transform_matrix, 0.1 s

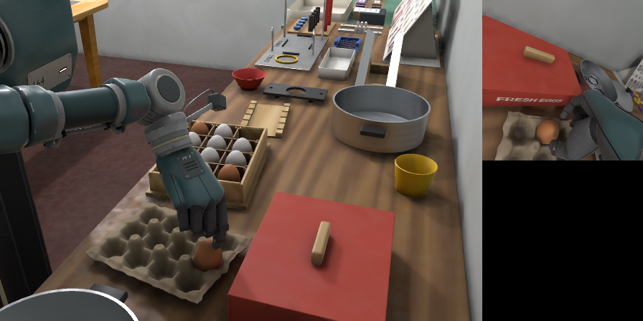R 511 -182 85, 0 0 -100, 82 -58 0, 26, tips 15 19 124, 16 74 125, 6 44 74, -10 41 66, -21 39 59. Base. Camera 751 -740 566, -27 82 -50, 95 31 0
matrix: 0.578 0.816 0.004 0.511 0.816 -0.578 0.003 -0.182 0.005 0.002 -1.000 0.085; gripper: 0.026; thumb: 0.015 0.019 0.124; index: 0.016 0.074 0.125; middle: 0.006 0.044 0.074; ring: -0.010 0.041 0.066; little: -0.021 0.039 0.059
base: 0.000 0.000 0.000

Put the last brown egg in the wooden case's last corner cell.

matrix: 0.574 0.819 0.005 0.512 0.819 -0.574 0.002 -0.182 0.004 0.003 -1.000 0.084; index: 0.015 0.074 0.125
